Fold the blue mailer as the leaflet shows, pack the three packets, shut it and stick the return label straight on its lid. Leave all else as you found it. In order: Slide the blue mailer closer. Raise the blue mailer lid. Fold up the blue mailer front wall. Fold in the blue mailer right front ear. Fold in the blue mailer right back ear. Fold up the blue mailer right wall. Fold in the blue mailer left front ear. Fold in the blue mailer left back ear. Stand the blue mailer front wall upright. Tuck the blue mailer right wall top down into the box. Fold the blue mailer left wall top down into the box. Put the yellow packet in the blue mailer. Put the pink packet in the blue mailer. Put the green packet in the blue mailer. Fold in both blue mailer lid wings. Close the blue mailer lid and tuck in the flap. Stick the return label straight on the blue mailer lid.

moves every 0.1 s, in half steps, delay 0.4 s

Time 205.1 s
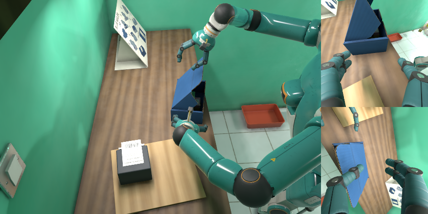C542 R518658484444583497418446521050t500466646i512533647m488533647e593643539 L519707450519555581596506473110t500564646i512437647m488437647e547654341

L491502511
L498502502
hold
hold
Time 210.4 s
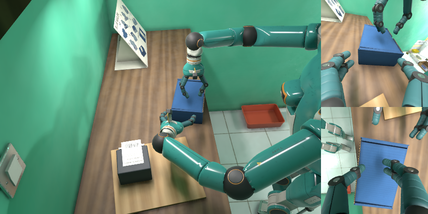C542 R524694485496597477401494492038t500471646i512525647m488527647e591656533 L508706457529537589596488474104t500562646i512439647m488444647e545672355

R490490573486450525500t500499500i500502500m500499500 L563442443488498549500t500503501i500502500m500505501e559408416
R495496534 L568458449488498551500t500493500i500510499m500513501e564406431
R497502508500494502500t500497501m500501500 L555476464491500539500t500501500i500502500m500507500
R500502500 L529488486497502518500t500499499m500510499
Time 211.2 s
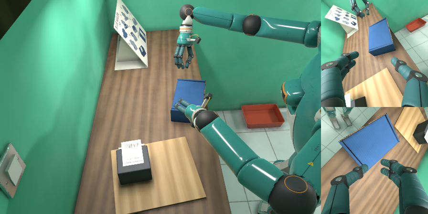C542 R517684520490586450436456437029t500476645i512522646m488522646e595649542 L520679437488558581582552476076t500547646i512457646m488449647e561635324

hold
hold
R500500500
hold
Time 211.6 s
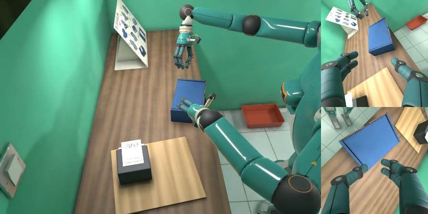C542 R517684520490587451436457436030t500476645i512523646m488522646e596649542 L521679437488558581581553475075t500546646i512456647m488454647e561634323

hold
L486498495489482489500t500493500i500508500m500509500
L473496490476464478500t500489500i500512500m500512500
L467492489470456476500t500488500i500512500m500512500
R500500500 L457492487464446469500t500488500i500512500m500512500
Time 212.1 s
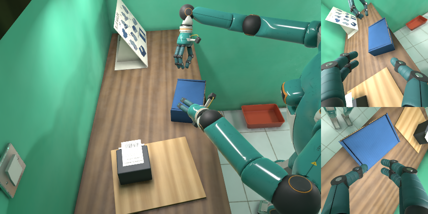C542 R517684520490587451436457436030t500476645i512523646m488522646e596649542 L521679437488558581581553475075t500546645i512454647m488455646e561634323

L441490485457434462500t500488500i500512500m500512500
L427490488451426460500t500498500i500502500m500501500
L418492494449424458500t500491498i500508498m500507499
L416494499454424468500t500495500i500505500m500504500
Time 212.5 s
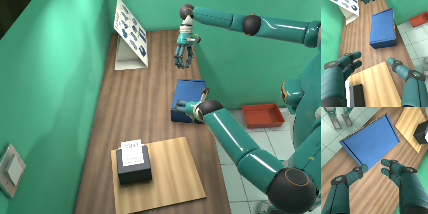C542 R517684520490587451436457436030t500476645i512523646m488522646e596649542 L516679435480571568591539486056t500537645i512464647m488464646e558631327

L415498507461424487500t500490498i500509498m500508499
L415506513467422511500t500501501i500500501m500500501e468484622
L416516521471420534500t500496499i500504499m500504499
L420528526472422544500t500502501i500499501m500500501
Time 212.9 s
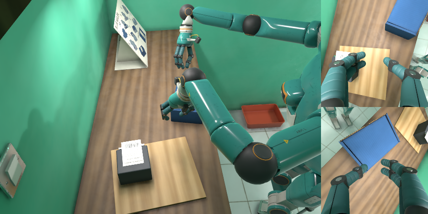C542 R517684520490587451436457436030t500476645i512523646m488522646e596649542 L501677431479594526595514528040t500529645i512472647m488472646e543631348

L430542527472424546500
L446546518477434542500
L467544509481448535500
L476542502484456529500
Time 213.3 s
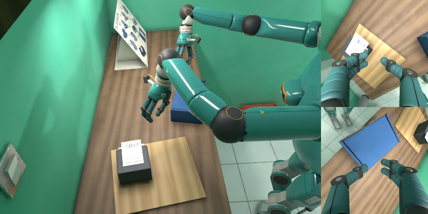C542 R517684520490587451436457436030t500476645i512523646m488522646e596649542 L482678433469594487563530571029t500523645i512477646m488477646e535628374

L478544498486460525500
L480552494491476515500
L483554489496492506500
L489534489
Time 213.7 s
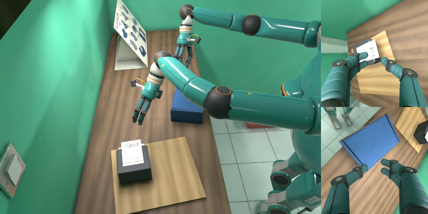C542 R517684520490587451436457436030t500476645i512523646m488522646e596649542 L470685436458578453511556582029t500524645i512477647m488477647e536635401

hold
L500502502
hold
L498506498500500500500
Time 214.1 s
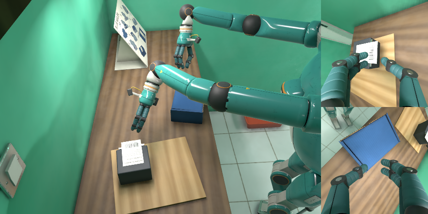C542 R517684520490587451436457436030t500476645i512523646m488522646e596649542 L466695434460569439488562578029t500524645i512477647m488477647e540644416

L491516485
L484528473
L481534466
L483530467
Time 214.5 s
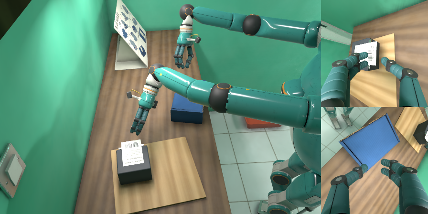C542 R517684520490587451436457436030t500476645i512523646m488522646e596649542 L465696434459568439488562578029t500524645i512477647m488477647e541645416

L489516465
L497502466t500496500i500505500m500506500e481488456
L500496478e488486471
L498496494t500496501i500505500m500506500e497494492
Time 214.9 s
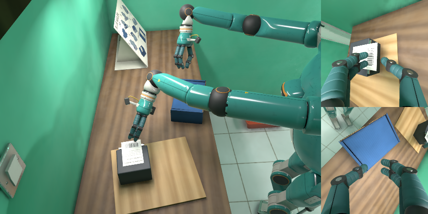C542 R517684520490587451436457436030t500476645i512523646m488522646e596649542 L462701429459568439488562578029t500524645i512477647m488477647e540648414

L498494502t500496501i500505500m500506500e498498502
L498492502t500495500i500505500m500506500
L498490500t500494500i500505500m500506500
L500494500t500494500i500506500m500506500
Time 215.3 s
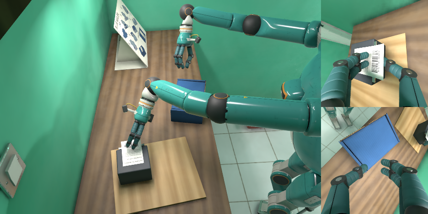C542 R517683520490587451436457436030t500476645i512523646m488522646e596649542 L461703422459568439488562578023t500521645i512480647m488481647e538647407

L498494500t500494500i500506500m500506500
L498494502t500494500i500506500m500506500
Lt500494500i500506500m500505500
Lt500498499i500501499m500502499
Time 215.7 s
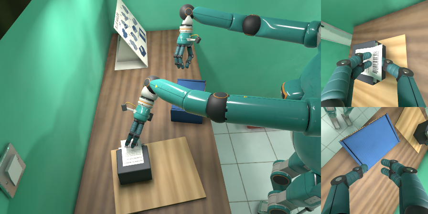C542 R517684520490587451436457436030t500476645i512523646m488522646e596649542 L460702423459568439488562578012t500516646i512486647m488487647e537647407

L500500500t500489494i500508496m500510495
L500498500t500480488i500515492m500518490
L500486498t500474483i500519489m500523487
L502470496i500519490
